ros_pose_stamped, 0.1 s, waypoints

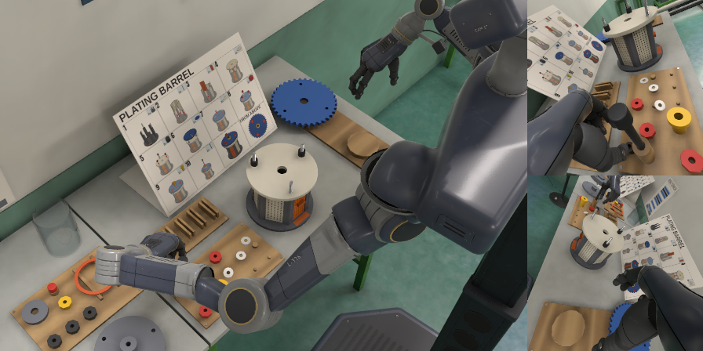R 369 -278 231, 1 0 -100, 47 88 1, 92, tips 15 -6 125, 24 100 125, 6 100 125, -10 40 66, -22 39 60. L 474 347 76, -19 -17 -97, -35 93 -9, 15, tips 15 -26 124, 15 -68 125, 6 -44 74, -10 -40 66, -21 -39 59. Base. Camera -102 819 1331, 37 -50 -78, -79 -61 2
right_pose: {position: {x: 0.3685, y: -0.2784, z: 0.2306}, orientation: {x: 0.242, y: 0.970, z: 0.002, w: 0.004}}
right_gripper: {position: 0.0918}
right_thumb: {thumb_x: 0.0151, thumb_y: -0.0065, thumb_z: 0.1246}
right_index: {index_x: 0.0242, index_y: 0.1001, index_z: 0.1254}
right_middle: {middle_x: 0.0063, middle_y: 0.1004, middle_z: 0.1255}
right_ring: {ring_x: -0.0100, ring_y: 0.0401, ring_z: 0.0660}
right_little: {little_x: -0.0215, little_y: 0.0391, little_z: 0.0597}
left_pose: {position: {x: 0.4741, y: 0.3468, z: 0.0755}, orientation: {x: 0.169, y: -0.977, z: 0.066, w: 0.111}}
left_gripper: {position: 0.0147}
left_thumb: {thumb_x: 0.0149, thumb_y: -0.0261, thumb_z: 0.1241}
left_index: {index_x: 0.0152, index_y: -0.0682, index_z: 0.1249}
left_middle: {middle_x: 0.0064, middle_y: -0.0435, middle_z: 0.0740}
left_ring: {ring_x: -0.0096, ring_y: -0.0402, ring_z: 0.0655}
left_little: {little_x: -0.0210, little_y: -0.0390, little_z: 0.0594}
base: {forward: 0.0000, left: 0.0000, turn_left: 0.000}

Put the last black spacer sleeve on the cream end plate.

right_pose: {position: {x: 0.3682, y: -0.2784, z: 0.2308}, orientation: {x: 0.242, y: 0.970, z: 0.002, w: 0.004}}
right_gripper: {position: 0.0912}
right_thumb: {thumb_x: 0.0152, thumb_y: -0.0064, thumb_z: 0.1246}
right_index: {index_x: 0.0241, index_y: 0.1001, index_z: 0.1254}
right_middle: {middle_x: 0.0062, middle_y: 0.0999, middle_z: 0.1254}
right_ring: {ring_x: -0.0100, ring_y: 0.0402, ring_z: 0.0662}
right_little: {little_x: -0.0208, little_y: 0.0390, little_z: 0.0593}
left_pose: {position: {x: 0.4741, y: 0.3463, z: 0.0592}, orientation: {x: 0.170, y: -0.977, z: 0.065, w: 0.114}}
left_gripper: {position: 0.0150}
left_thumb: {thumb_x: 0.0149, thumb_y: -0.0259, thumb_z: 0.1241}
left_index: {index_x: 0.0150, index_y: -0.0671, index_z: 0.1258}
left_middle: {middle_x: 0.0064, middle_y: -0.0438, middle_z: 0.0735}
left_ring: {ring_x: -0.0096, ring_y: -0.0403, ring_z: 0.0655}
left_little: {little_x: -0.0216, little_y: -0.0388, little_z: 0.0587}
base: {forward: 0.0005, left: -0.0003, turn_left: 0.000}
